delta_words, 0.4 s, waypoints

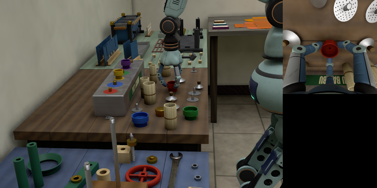R 100 518 1481, 0 100 0, -63 0 -78, 43, tips 0 -30 146, 26 14 146, -25 14 146. Base. Camera 1352, -2 35 94, 100 6 0

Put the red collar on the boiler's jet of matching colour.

R left 14 up 54 near 11 close 15t500513496i484491493m516491493
